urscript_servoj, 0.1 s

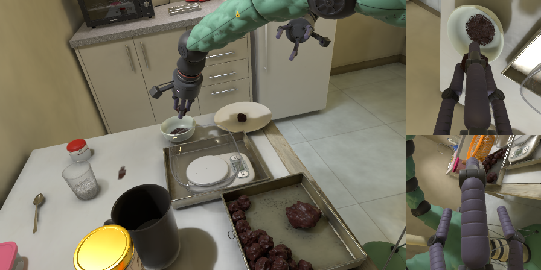R joints 17 44 20 66 54 93 -103, 571 -107 1009, -16 98 -8, 86 10 -50, 80. L joints 1 56 12 52 -20 35 -80, 806 173 882, 45 -10 -89, -89 -6 -44, 29. Torso joints 191. Camera 262 722 1312, 54 -62 -57, -81 -57 -14
servoj([0.2993, 0.7613, 0.3530, 1.1497, 0.9393, 1.6275, -1.8062]) # right
rq_move(56) # right
servoj([0.0238, 0.9769, 0.2029, 0.8991, -0.3556, 0.6092, -1.3984]) # left
rq_move(181) # left
set_torso([0.191])

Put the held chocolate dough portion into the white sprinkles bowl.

servoj([0.3134, 0.7575, 0.3508, 1.1497, 0.9273, 1.6437, -1.8086]) # right
servoj([-0.0018, 1.0342, 0.2310, 0.8446, -0.5664, 0.5533, -1.2716]) # left
rq_move(182) # left
